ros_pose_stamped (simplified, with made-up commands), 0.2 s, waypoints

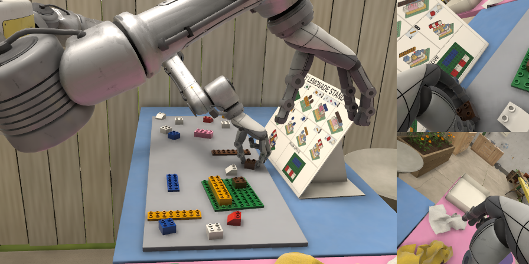R 690 -400 350, 0 0 -100, 100 0 0, 104, tips 9 -10 133, 25 112 135, 7 113 135, -11 113 131. L 713 138 34, 0 0 -100, -92 39 0, 27, tips 15 -29 134, 26 -73 135, 7 -73 135, -11 -44 70. Base. Camera 447 -998 538, 9 94 -34, 100 -8 2
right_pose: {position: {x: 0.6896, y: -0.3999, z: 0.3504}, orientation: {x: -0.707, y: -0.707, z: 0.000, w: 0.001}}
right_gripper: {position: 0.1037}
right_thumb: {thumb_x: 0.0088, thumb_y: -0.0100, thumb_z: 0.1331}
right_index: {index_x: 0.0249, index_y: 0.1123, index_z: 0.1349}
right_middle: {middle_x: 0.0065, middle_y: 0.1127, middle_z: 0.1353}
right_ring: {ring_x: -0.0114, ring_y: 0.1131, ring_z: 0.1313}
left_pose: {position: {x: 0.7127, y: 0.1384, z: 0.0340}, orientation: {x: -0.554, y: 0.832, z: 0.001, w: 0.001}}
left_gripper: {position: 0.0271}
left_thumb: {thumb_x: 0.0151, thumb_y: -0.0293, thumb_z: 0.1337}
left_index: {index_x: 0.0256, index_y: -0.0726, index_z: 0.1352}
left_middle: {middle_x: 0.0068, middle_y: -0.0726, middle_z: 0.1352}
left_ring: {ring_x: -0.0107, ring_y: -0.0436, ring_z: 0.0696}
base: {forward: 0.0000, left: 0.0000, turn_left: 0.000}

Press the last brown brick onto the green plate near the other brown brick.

right_pose: {position: {x: 0.6898, y: -0.3996, z: 0.3504}, orientation: {x: -0.707, y: -0.707, z: 0.000, w: 0.001}}
left_pose: {position: {x: 0.7120, y: 0.1352, z: 0.0411}, orientation: {x: -0.554, y: 0.832, z: 0.000, w: 0.001}}
left_gripper: {position: 0.0110}
left_thumb: {thumb_x: 0.0178, thumb_y: -0.0608, thumb_z: 0.1211}
left_index: {index_x: 0.0239, index_y: -0.0569, index_z: 0.1304}
left_middle: {middle_x: 0.0060, middle_y: -0.0571, middle_z: 0.1286}
left_ring: {ring_x: -0.0107, ring_y: -0.0436, ring_z: 0.0666}
